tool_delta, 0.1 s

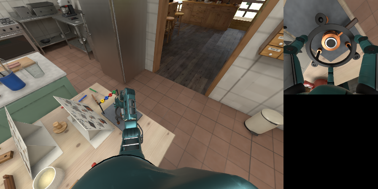R -147 721 466, 0 100 0, 92 0 -38, 136, tips 0 -75 153, 66 38 153, -67 39 152. Base. Head -26 49. Camera 1643, 0 75 66, 100 0 0

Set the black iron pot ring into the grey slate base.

R500500501500500500485t500521502i469486502m532484502 B500500500 E501500
